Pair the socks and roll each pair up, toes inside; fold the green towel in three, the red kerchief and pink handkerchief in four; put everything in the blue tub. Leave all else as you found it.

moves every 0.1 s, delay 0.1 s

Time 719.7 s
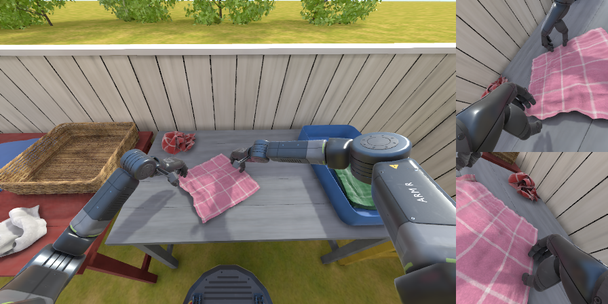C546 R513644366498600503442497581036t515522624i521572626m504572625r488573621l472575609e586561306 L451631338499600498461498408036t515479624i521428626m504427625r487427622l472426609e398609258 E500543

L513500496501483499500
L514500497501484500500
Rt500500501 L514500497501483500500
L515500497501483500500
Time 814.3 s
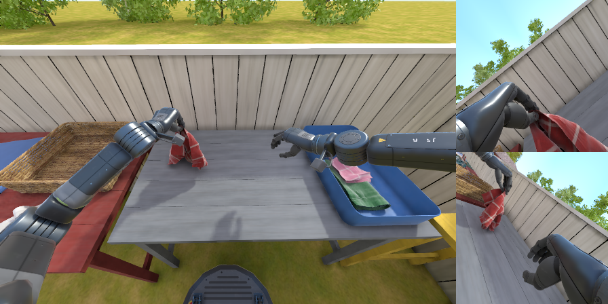C546 R548597349472590532441457569027t515526624i521568625m504567625r488568621l472570610e625527269 L456584367510581557486558420000t514461625i522449626m508451626r488453622l472451609e391591274 E500543

L506490492
hold
hold
hold
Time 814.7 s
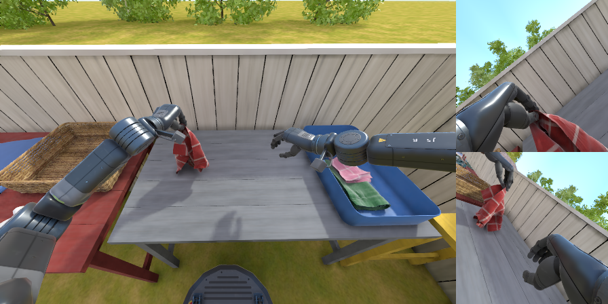C546 R548597349472590532441457569027t515526624i521568625m504567625r488568621l472570610e625527269 L458580364512582556484557420000t514461625i522449626m508451626r488453622l472451609e391589275 E500543

hold
hold
L500499499
hold
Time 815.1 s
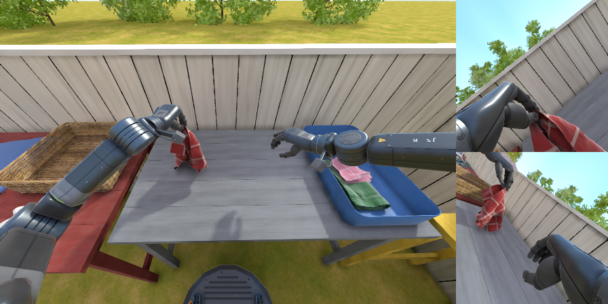C546 R548597349472590532441457569027t515526624i521568625m504567625r488568621l472570610e625527269 L458580364512582556484557420000t514461625i522449626m508451626r488453622l472451609e391589275 E500543

hold
L500498499
hold
hold
